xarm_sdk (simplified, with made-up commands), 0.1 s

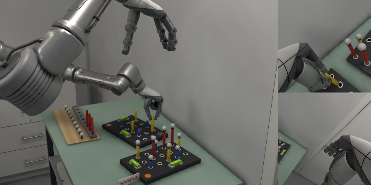R 539 -428 563, 0 0 -100, 100 0 0, 104, tips 9 -10 133, 25 112 135, 7 113 135, -11 113 131. L 791 45 117, -1 1 -100, -99 13 1, 0, tips 17 -38 134, 17 -61 136, 7 -49 68, -11 -47 60. Base. Camera 148 -1282 792, 37 86 -36, 92 -40 0
right.set_servo_cartesian([539.0, -428.1, 563.2, -179.8, 0.0, 90.0])
right.set_gripper_position(850)
right.move_thumb(8.8, -10.0, 133.1)
right.move_index(24.9, 112.2, 134.9)
right.move_middle(6.5, 112.7, 135.3)
right.move_ring(-11.4, 113.1, 131.3)
left.set_servo_cartesian([791.0, 45.2, 116.8, 179.5, 0.3, -97.4])
left.set_gripper_position(2)
left.move_thumb(16.5, -38.4, 134.3)
left.move_index(17.2, -61.0, 135.9)
left.move_middle(7.4, -48.8, 67.5)
left.move_ring(-10.7, -47.1, 60.1)
base.move(0.0, 0.0, 0.0)

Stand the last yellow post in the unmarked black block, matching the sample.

right.set_servo_cartesian([538.6, -427.5, 563.6, -179.9, 0.0, 90.0])
left.set_servo_cartesian([792.9, 45.2, 100.6, 180.4, 0.2, -97.3])
left.set_gripper_position(0)
left.move_thumb(17.5, -53.1, 129.4)
left.move_index(19.6, -46.1, 130.5)
left.move_middle(7.3, -48.2, 67.8)
left.move_ring(-10.7, -46.4, 60.5)
